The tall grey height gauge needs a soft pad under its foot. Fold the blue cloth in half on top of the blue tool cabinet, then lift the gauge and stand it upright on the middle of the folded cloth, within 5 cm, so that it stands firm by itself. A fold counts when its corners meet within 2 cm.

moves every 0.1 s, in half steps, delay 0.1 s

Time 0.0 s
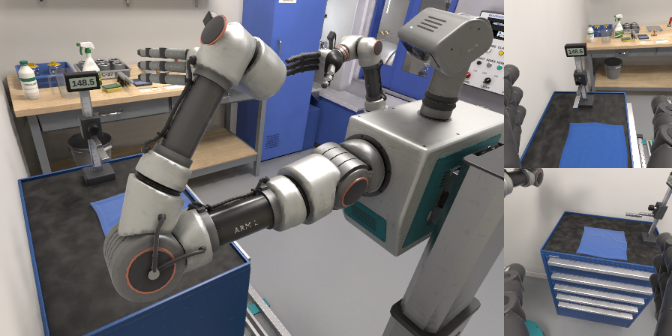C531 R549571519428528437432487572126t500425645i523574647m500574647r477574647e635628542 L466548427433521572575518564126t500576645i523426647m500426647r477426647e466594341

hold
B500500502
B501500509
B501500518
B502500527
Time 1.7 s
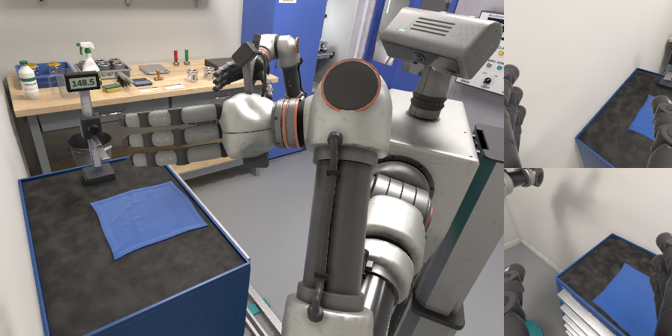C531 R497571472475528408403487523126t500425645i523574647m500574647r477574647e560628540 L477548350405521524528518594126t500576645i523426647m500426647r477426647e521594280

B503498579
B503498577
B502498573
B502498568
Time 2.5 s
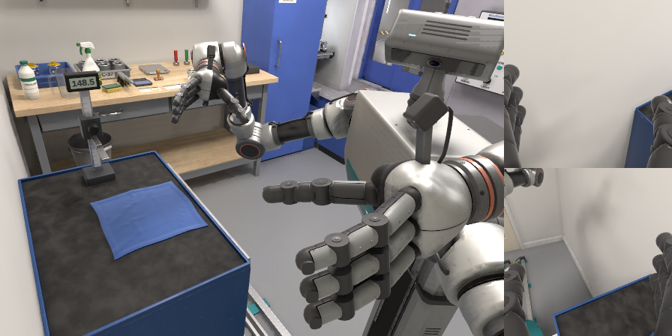C531 R482572424515528405403487481126t500425645i523574647m500574647r477574647e510628511 L514548304404521482486518597126t500576645i523426647m500426647r477426647e585594259

B500499534
B500499526
B501500518
B501500509
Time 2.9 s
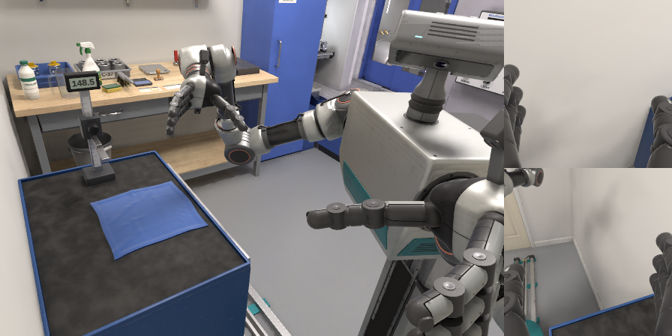C531 R482571412524528407405487471126t500425645i523574647m500574647r477574647e500628500 L525548297406521473477518596126t500576645i523426647m500426647r477426647e602594258

hold
hold
hold
hold
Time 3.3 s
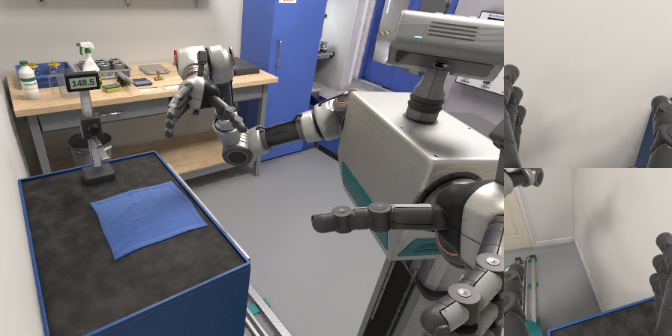C531 R482571411525528407405487471126t500425645i523574647m500574647r477574647e499628498 L526548296406521472476518595126t500576645i523426647m500426647r477426647e604594258

hold
hold
Li500497499r500497499
Li500489495r500489495
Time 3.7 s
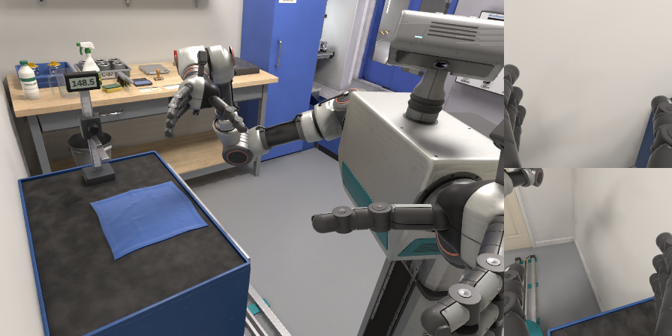C531 R481572411525528407405487471126t500425645i523574647m500574647r477574647e499628498 L526548296406521472476518595126t500576645i523426647m500426647r477426647e604594258

Li500480489r500480489
Li500481489r500481489
Li500484489r500484489
Li500488491r500488491
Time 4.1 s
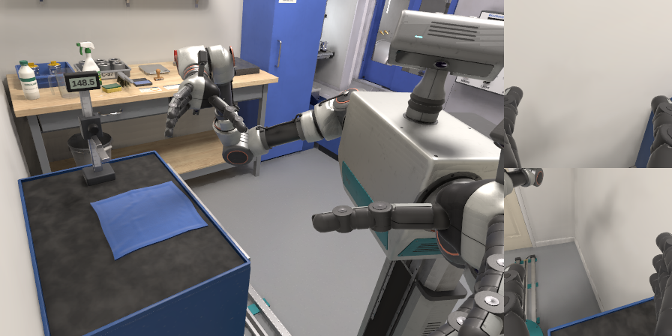C531 R482571411525528407405487471126t500425645i523574647m500574647r477574647e499628498 L526548296406521472476518595126t500576645i523407636m500426647r477407636e604594258

hold
hold
hold
Ri500503499r500503499
Ri500512495r500512495
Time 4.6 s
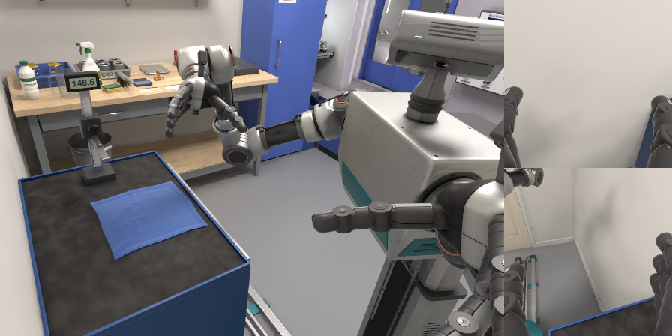C531 R482571411525528407405487471126t500425645i523574647m500574647r477574647e499628498 L526548296406521472476518595126t500576645i523397629m500426647r477397629e604594258

Ri500518491r500518491
Ri500518490r500518490
Ri500518487r500518487
hold
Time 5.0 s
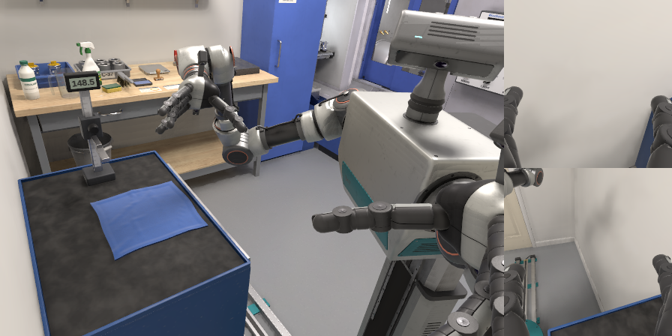C531 R482571411525528407405487471126t500425645i523593637m500574647r477593637e499628498 L526548296406521472476518595126t500576645i523397629m500426647r477397629e604594258

hold
hold
R493514513503506500500t500501500i500504496m500499500r500504496 L483528497511506503500t500499500m500501500
R485528527507510499500t500507500m500494500 L463556495521514504500t500493500m500507500
